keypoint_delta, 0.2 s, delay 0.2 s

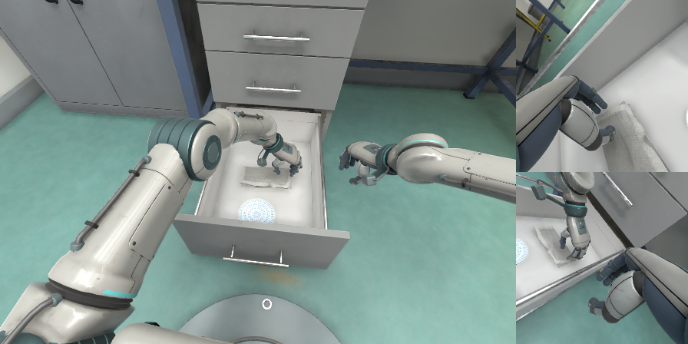R 245 509 397, -3 100 9, -32 -9 94, 33, tips 15 24 121, 21 71 123, 4 72 123, -12 72 120, -28 73 108. L 96 657 515, -8 99 9, -100 -9 2, 32, tips 15 -24 122, 21 -71 123, 4 -72 123, -13 -72 120, -28 -74 108. Camera 785, 0 79 62, 100 0 0

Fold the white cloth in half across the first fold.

R500500500502500496499499504t500499501l500500500 L502501500497500499506500499t500500500i500500501m500500500l500500500
